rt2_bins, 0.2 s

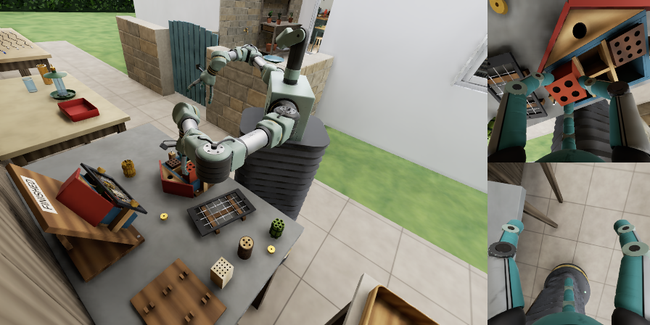R 492 -317 198, 46 -10 -88, -73 -60 -31, 142, tips 0 -82 147, 71 41 147, -71 41 147. L 397 280 122, -1 2 -100, 82 -57 -2, 47, tips 0 25 146, 29 -18 147, -30 -18 147. Base. Camera 179 963 738, -1 -78 -63, -99 -8 11

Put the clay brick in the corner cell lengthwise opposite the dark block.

0 128 128 128 128 128 128 0 128 128 128 128 128 128 128 128 128 129 128 115 128 128 128 197 128 128 128 128 128 128 128 128 128 128 128 128
